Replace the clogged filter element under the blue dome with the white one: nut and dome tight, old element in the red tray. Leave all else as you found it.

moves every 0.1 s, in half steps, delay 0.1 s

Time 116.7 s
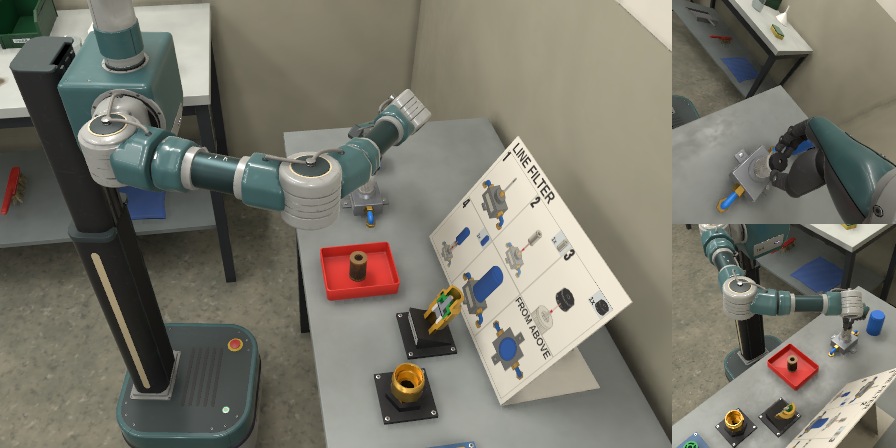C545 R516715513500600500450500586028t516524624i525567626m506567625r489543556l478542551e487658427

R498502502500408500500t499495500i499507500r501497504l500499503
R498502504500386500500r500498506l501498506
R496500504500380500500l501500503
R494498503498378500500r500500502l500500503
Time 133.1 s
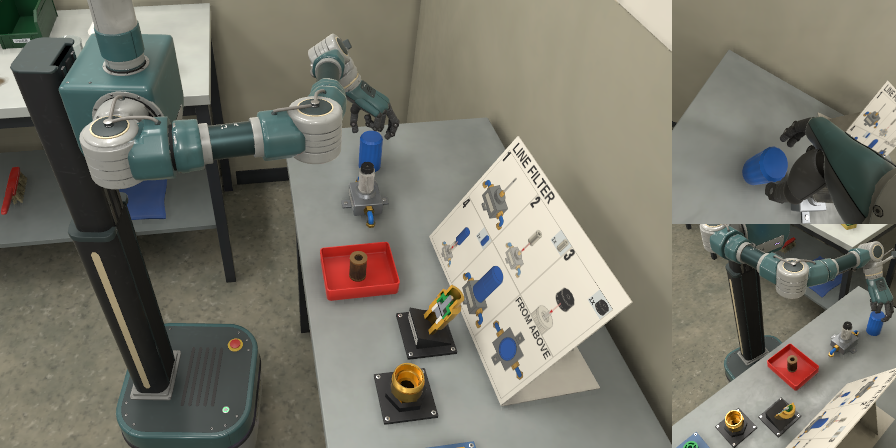C545 R520720548500600500598500481066t515507624i524589625m506587625r490540566l479539559e487666470

R496532498m500501500
R498512500
hold
R498500500
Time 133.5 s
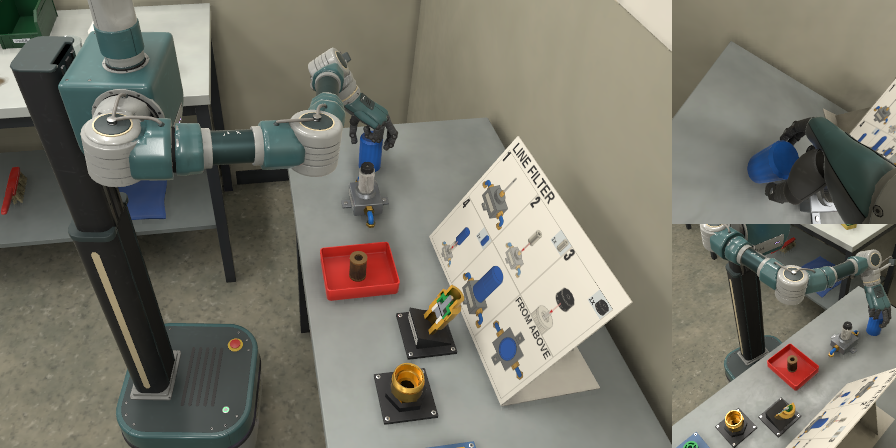C545 R520726548500600500598500481066t515507624i524587626m506587625r490540566l479539559e487668470

hold
Rt500502500i500498500m500497500
Rt500508500i500492500m500492500
Rt500512500i500488500m500488500
Rt500511500i500488500m500488500
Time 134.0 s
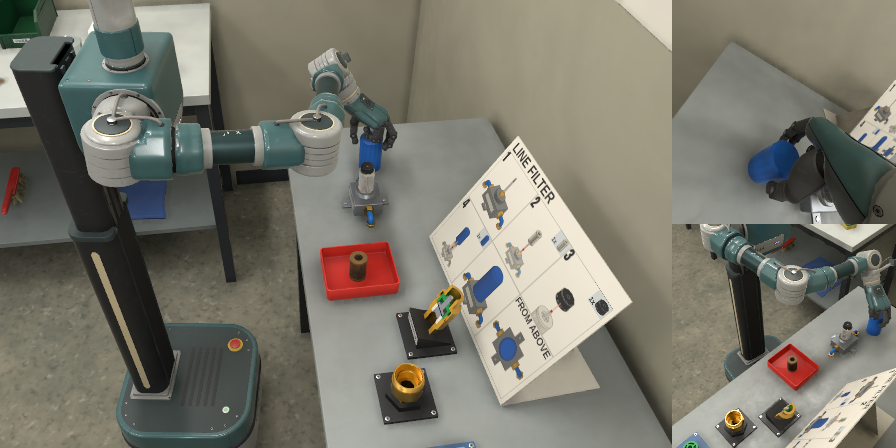C545 R520726548500600500598500481052t515513625i524580626m506579626r490540566l479539559e487668470

Rt500499500i500500499m500499500
Rt501516498i499494499m500495498r500500499l500500499
Rt503533492i498487498m499488496r500500497l500500497
Rt504543486i498480496m499481494
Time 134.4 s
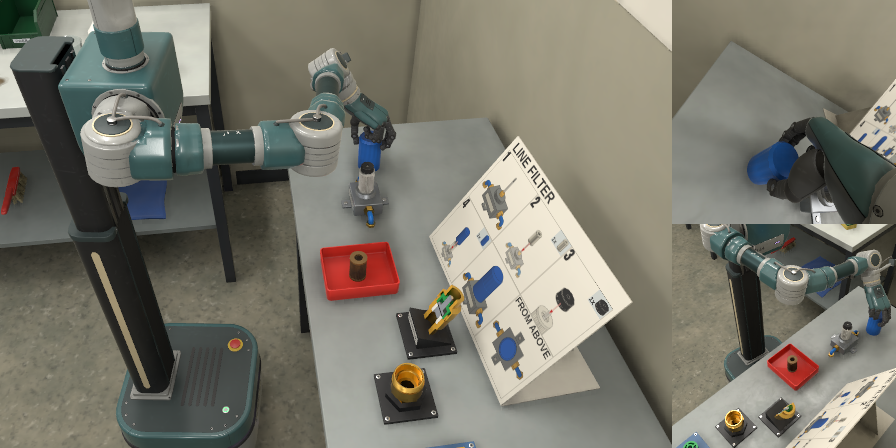C545 R520726548500600500598500481049t515515624i523580625m506579625r490540564l479539557e487668470

R498496500t504541487i498479496r500500497l501500497
R498482500500496500500t504542486i498475495m500478493r500500497
R498460500500488500500l501501498
R498432498500478500500r500500497l500500498
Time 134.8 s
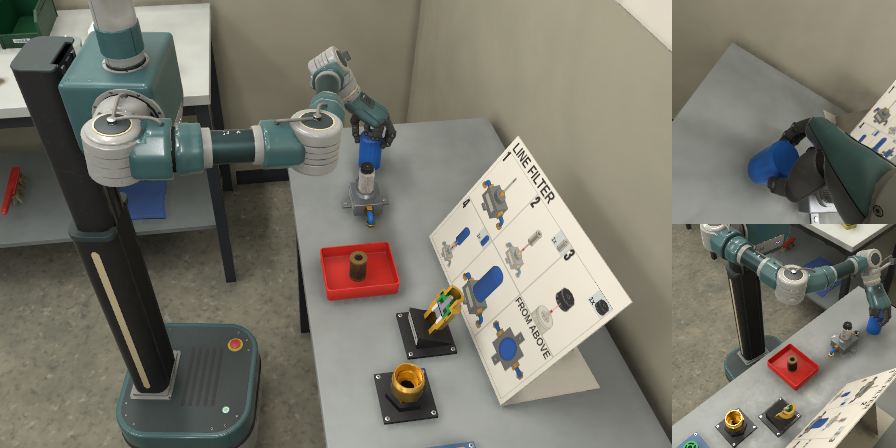C545 R520720548500600500599500486048t515515625i524579625m506578625r491540560l479540554e487666469

R497408492500470500500
R496398476500454500500i498476495r500501497l500500498e513452433
R494400457500440500500
R492412435500426500500
